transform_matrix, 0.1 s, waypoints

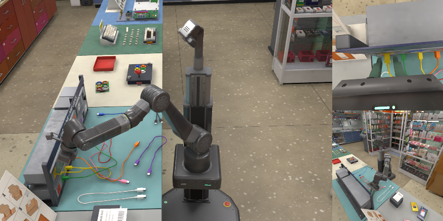R 445 -596 172, 4 -45 -89, -100 -8 0, 28. Base. Camera 1596 -13 1228, -83 -8 -54, -8 100 -3
matrix: 0.073 -0.997 0.035 0.445 -0.889 -0.081 -0.451 -0.596 0.453 0.001 -0.892 0.172; gripper: 0.028
base: 0.000 0.000 0.000

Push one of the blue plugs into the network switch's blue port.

matrix: 0.073 -0.997 0.034 0.424 -0.890 -0.080 -0.450 -0.576 0.451 0.002 -0.893 0.196
base: 0.000 0.000 -0.001
